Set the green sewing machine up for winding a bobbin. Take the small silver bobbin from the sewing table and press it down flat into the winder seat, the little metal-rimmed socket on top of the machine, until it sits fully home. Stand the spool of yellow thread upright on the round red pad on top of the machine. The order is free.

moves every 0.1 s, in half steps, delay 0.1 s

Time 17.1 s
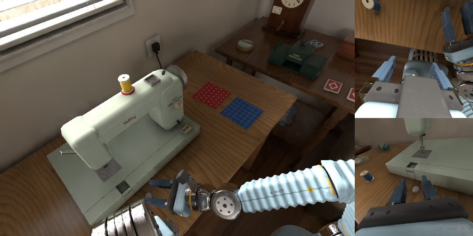C550 R471645301408532520521500598042e600596289 L482628261500600500570500572094e519597196

hold
hold
R498504500
R494512502
R490520503
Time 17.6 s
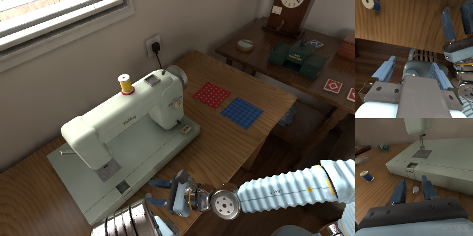C550 R470646301408532520521500598042e598597289 L482628261500600500570500572094e519597196

R490522501
R494522502
R498518500
R500510500
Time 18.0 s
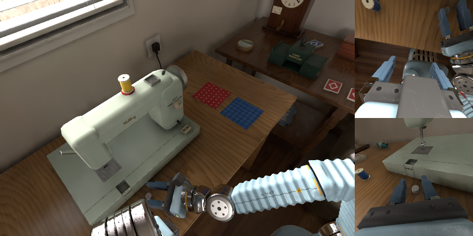C550 R468651301408532520521500598042e595598291 L482628261500600500570500572094e519597196

R500506498
hold
hold
R502496500
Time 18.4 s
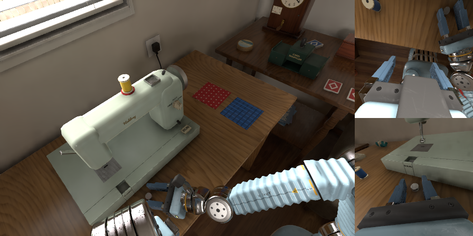C550 R468653301408532520522500598042e594599292 L482628261500600500570500572094e519597196

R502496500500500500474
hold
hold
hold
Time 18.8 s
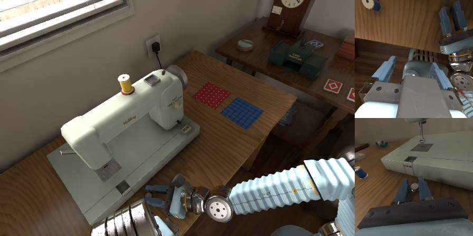C550 R468653301408532520522500598020e594599292 L482628261500600500570500572094e519597196

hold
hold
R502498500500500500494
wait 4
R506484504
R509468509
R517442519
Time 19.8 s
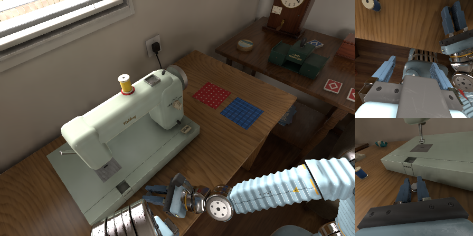C550 R469650302408532520522500598020e596598291 L482628261500600500570500572094e519597196

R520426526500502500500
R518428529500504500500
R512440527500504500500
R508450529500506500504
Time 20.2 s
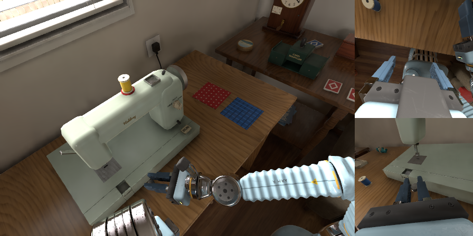C550 R471638307408533522523500597021e601596288 L483628261500600500570500572094e519597196

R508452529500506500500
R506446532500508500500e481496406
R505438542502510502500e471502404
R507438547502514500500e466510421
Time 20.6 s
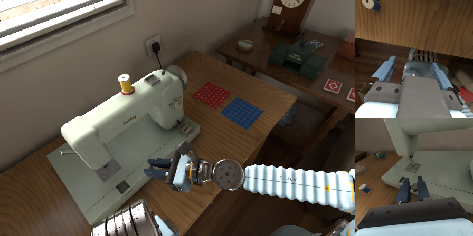C550 R472626315409533526528500596021e599594269 L482628261500600500570500572094e519597196

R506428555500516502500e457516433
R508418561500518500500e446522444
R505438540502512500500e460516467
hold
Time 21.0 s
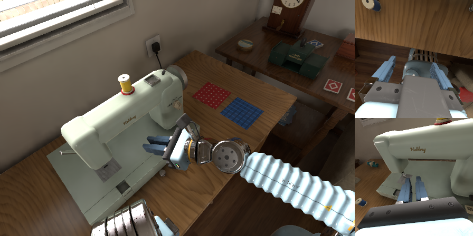C550 R473612325412533535537500593015e590598258 L482628261500600500570500572094e519597196

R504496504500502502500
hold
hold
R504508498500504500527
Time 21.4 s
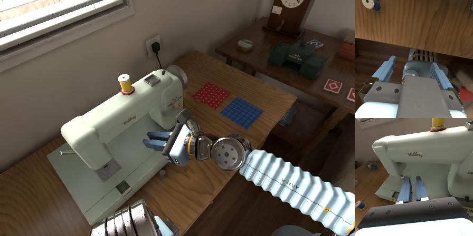C550 R473612325412532536538500593015e590598258 L482628261500600500570500572094e519597196

R506520496500508500500
R511540491500514500500
R517558487500520500500
R519576483500526500500
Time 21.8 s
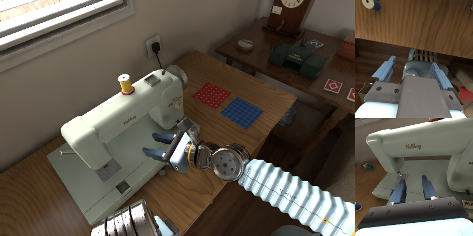C550 R475621324416533544546500589042e590599252 L482628261500600500570500572094e519597196

R519582483500528500500
R519578487500528500500
R517570489500524500500
R515556489500520500500
